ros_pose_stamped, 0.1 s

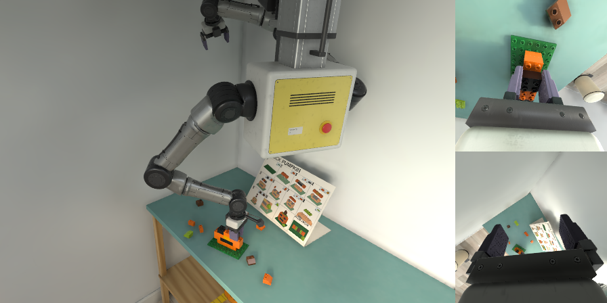R 548 118 806, 45 -27 -85, -2 -95 30, 94. L 70 164 83, 0 0 -100, -65 76 0, 31. Base. Camera -818 513 947, 85 -29 -44, -31 -95 2
right_pose: {position: {x: 0.5480, y: 0.1184, z: 0.8062}, orientation: {x: 0.961, y: 0.026, z: 0.231, w: 0.149}}
right_gripper: {position: 0.0940}
left_pose: {position: {x: 0.0700, y: 0.1639, z: 0.0830}, orientation: {x: 0.344, y: -0.939, z: -0.001, w: 0.001}}
left_gripper: {position: 0.0309}
base: {forward: 0.0000, left: 0.0000, turn_left: 0.000}

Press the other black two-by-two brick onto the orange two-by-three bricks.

right_pose: {position: {x: 0.5481, y: 0.1181, z: 0.8061}, orientation: {x: 0.961, y: 0.026, z: 0.232, w: 0.149}}
left_pose: {position: {x: 0.0700, y: 0.1639, z: 0.0759}, orientation: {x: 0.344, y: -0.939, z: 0.000, w: 0.001}}
left_gripper: {position: 0.0005}
base: {forward: -0.0001, left: -0.0001, turn_left: 0.000}
